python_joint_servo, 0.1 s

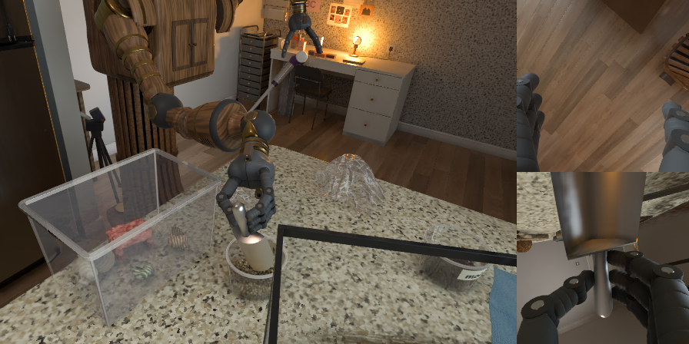R joints 48 16 57 -46 -65 -21, 778 -589 206, 41 -84 -36, 91 38 16, 12, tips 0 -16 145, 23 12 146, 0 13 146, -23 14 146. L joints 9 112 131 105 -70 74, 426 371 310, 25 -5 -97, -80 -57 -18, 126, tips 0 76 145, 23 -74 147, 0 -74 147, -23 -74 147. Torso joints 788. Camera 1025 -1009 585, -41 76 -50, 85 52 8
right.servo_j([0.844, 0.278, 0.993, -0.808, -1.137, -0.358])
right.gripper.move(0.012)
right.move_thumb(0.000, -0.016, 0.145)
right.move_index(0.023, 0.012, 0.146)
right.move_middle(0.000, 0.013, 0.146)
right.move_ring(-0.023, 0.014, 0.146)
left.servo_j([0.158, 1.947, 2.288, 1.836, -1.219, 1.291])
left.gripper.move(0.126)
left.move_thumb(0.000, 0.076, 0.145)
left.move_index(0.023, -0.074, 0.147)
left.move_middle(0.000, -0.074, 0.147)
left.move_ring(-0.023, -0.074, 0.147)
torso.move(0.788)

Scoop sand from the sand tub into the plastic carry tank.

right.servo_j([0.787, 0.202, 0.994, -1.124, -1.050, -0.319])
right.gripper.move(0.000)
right.move_thumb(0.000, 0.010, 0.132)
right.move_index(0.023, -0.002, 0.139)
right.move_middle(0.000, -0.001, 0.139)
right.move_ring(-0.023, -0.003, 0.138)
left.servo_j([0.161, 1.943, 2.290, 1.834, -1.223, 1.294])
